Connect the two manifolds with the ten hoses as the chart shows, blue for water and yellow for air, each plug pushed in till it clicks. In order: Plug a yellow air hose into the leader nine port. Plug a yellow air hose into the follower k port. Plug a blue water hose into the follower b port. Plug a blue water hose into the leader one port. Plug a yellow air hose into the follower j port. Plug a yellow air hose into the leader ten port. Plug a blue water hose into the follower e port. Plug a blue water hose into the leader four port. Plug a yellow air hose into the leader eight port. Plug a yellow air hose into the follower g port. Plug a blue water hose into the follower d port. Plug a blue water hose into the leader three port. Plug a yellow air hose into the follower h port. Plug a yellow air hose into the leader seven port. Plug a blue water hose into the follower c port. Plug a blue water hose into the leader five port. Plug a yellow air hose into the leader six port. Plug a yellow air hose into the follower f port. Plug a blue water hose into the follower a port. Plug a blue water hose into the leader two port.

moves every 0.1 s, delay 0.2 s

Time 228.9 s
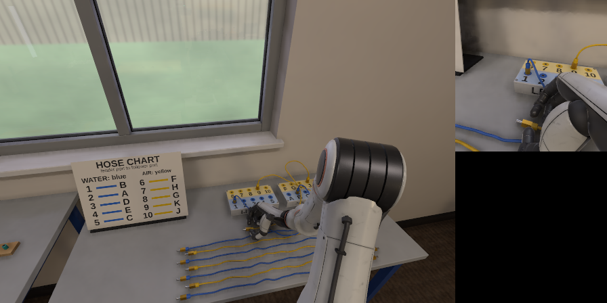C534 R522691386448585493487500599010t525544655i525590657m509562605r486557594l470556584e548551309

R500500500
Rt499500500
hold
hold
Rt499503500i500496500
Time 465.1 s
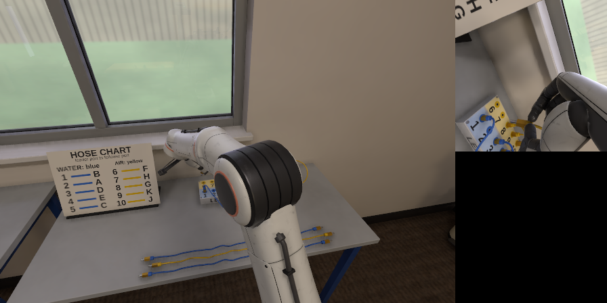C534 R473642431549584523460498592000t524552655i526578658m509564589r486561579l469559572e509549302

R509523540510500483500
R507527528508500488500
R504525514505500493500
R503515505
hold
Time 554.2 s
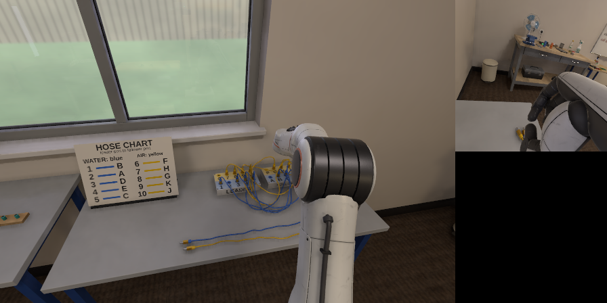C534 R600642413530592524593478469001t524550654i527581657m509562597r486558584l469558576e537549309

R474503489492490515500t500499500m500500502r500500503l501500502
R475503489493489515500t500501500r500500503
R476504490494489514500
R477505490494489514500r499500502
R478505491495488515500
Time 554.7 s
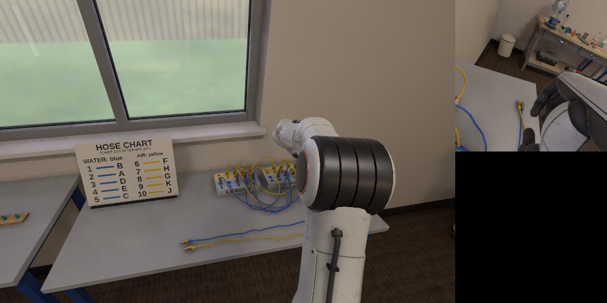C534 R584643407503599513599499488012t524543655i525591657m509562605r486557592l470555584e536545301

R479505491496488515500
R479505491496488514500
R479506491497488514500
R479507491498488514500
R479507491499487514500
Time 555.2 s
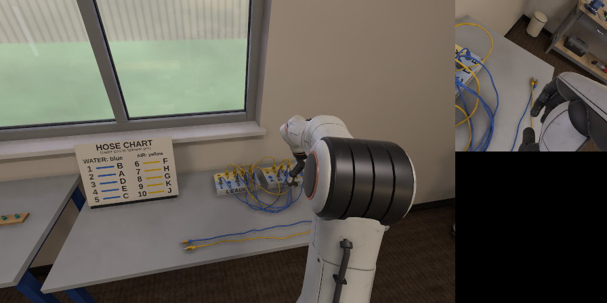C534 R570646402476597501597524509011t524544655i525591657m509562606r485557593l470556584e537543296

R480506491500487514500
R480506491501487514500
R480507491502487514500
R479507491503488513500
R478508491504488513500
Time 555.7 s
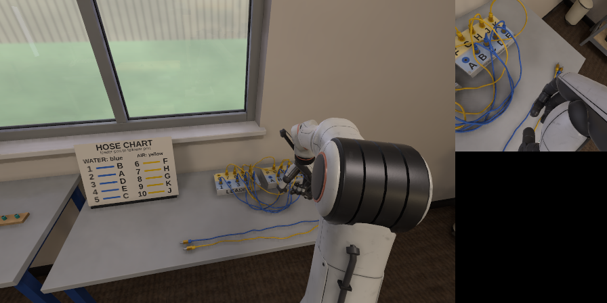C534 R557650397454588490583547531011t524544655i525591657m509562606r485557593l470556584e539542294

R478508491505488513500
R478508491507488513500
R477508490508488512500
R476508489508488511500
R475508489509489511500
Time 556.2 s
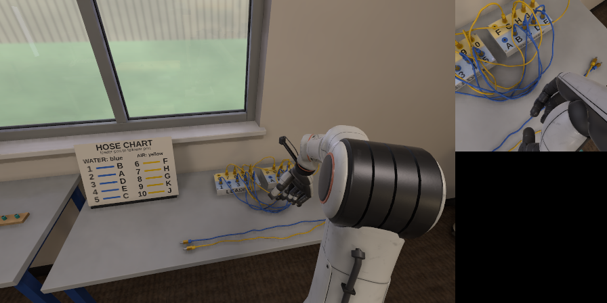C534 R544654392438576483560561552011t524544655i525591657m509562606r485557593l470556584e540541292

R474510489511489510500
R473510488512490509500
R471510488513490508500
R468510487514490507500
R466511486515491505500
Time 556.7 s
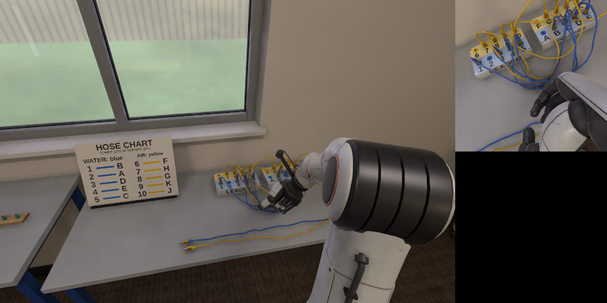C534 R529659386429567480534558574011t524544655i525591657m509562606r485557593l470556584e541540290

R466511486515491503500
R465511486515491501500
R464511485515491499500
R463511485515491497500
R462510485514490495500
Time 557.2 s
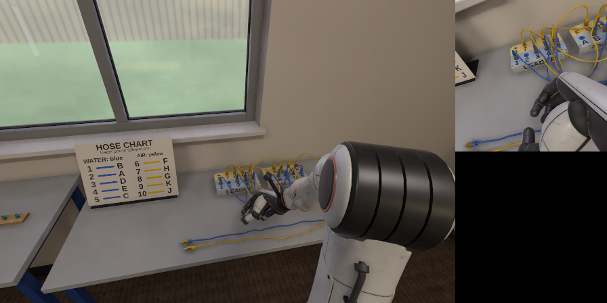C534 R512664380427567483515539591011t524544655i525591657m509562606r485557593l470556584e538539288

R462509484513490494500
R463508484512489493500
R462508485512488493500
R461509486510488493500
R463512486508489494500
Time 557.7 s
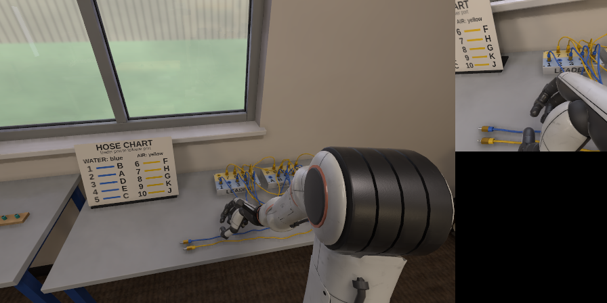C534 R490671372438578488496511599011t524544655i525591657m509562606r485557593l470556584e533538284

R471514489505493496500
R482513493502497498500
R492507497501499500500
hold
hold
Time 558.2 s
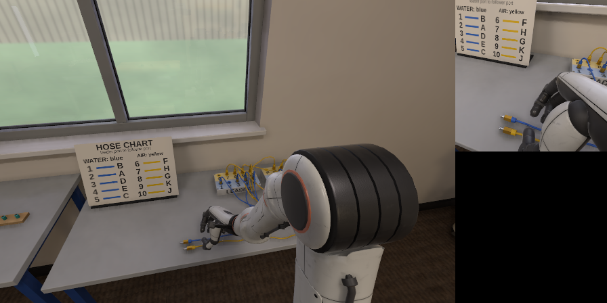C534 R474678366449585489480500598011t524544655i525591657m509562606r485557593l470556584e527539287

hold
R497508498500499501500
R493516497500498500500
R490520497500497500500
R490518497
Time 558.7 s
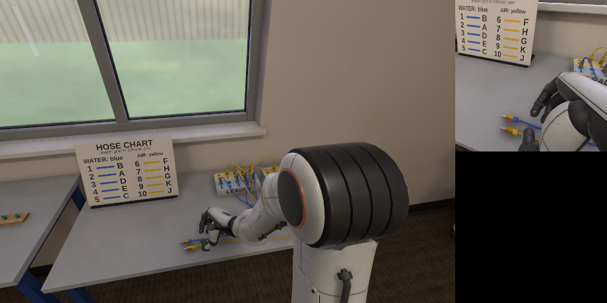C534 R473679366448585489479500598011t524544655i525591657m509562606r485557593l470556584e527540289

R491516497
R492513498500500500500
R495510499
R498508498
R496505498
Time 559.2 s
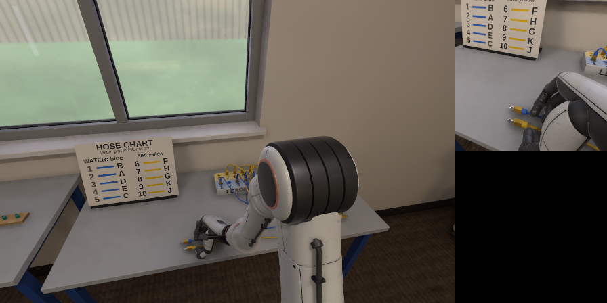C534 R467689365449585487476500597011t524544655i525591657m509562606r485557593l470556584e523544299

R494502497i500499500
R496500498i500499500
Ri500498500
R500500499
Ri499497500
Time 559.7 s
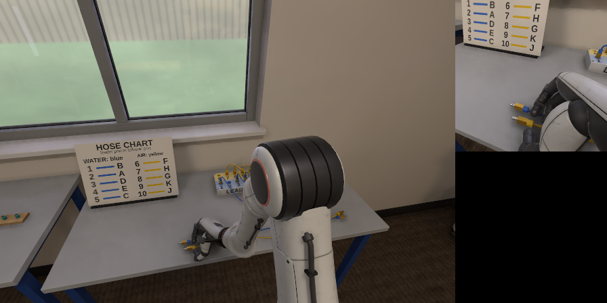C534 R465692364449585488477500597011t524544655i525590656m509562606r485557593l470556584e521545302

hold
hold
hold
Rt500503500i500496500
Rt500505500i501495500
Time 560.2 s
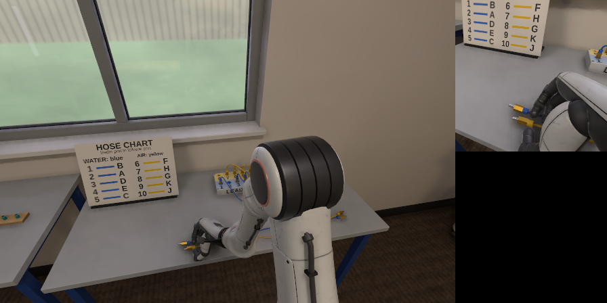C534 R465692364449585488477500597010t524544655i525588656m509562605r485557593l470556584e521545301

Ri501495500
Rt500504500i501495500
Rt500503500i500495500
Rt500503500i500495500
Rt500504500i500495500
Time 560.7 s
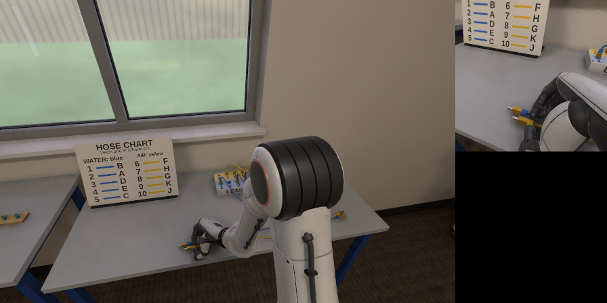C534 R465692364449585488477500597002t525549655i526583657m509562605r485557593l470556584e521545301

Rt500504500i501495500
Rt500501499i500498499
Rt501505497i501495497m500500498r500501498l500500498
R500499499t501506497i501494497m500500496r500501497l500500497
R500496500t501507497i501493497m500500496r500501496l501501497
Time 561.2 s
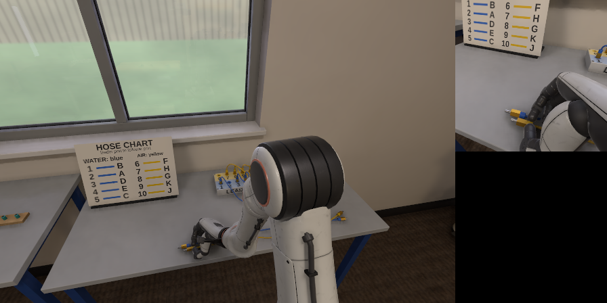C534 R465692364449585488477500597000t524552656i526579657m509562605r485557593l470556584e521545301

R500492500t501508497m500500496r500501496l501501497
R501489500t501508496i501492496m500500495r500501496l501501497
R501487499t501509496r500501496l500501497
R500483500i502491495m500500496r500501496l500501497
R500480500t501510495m500500496r500501496l500501497
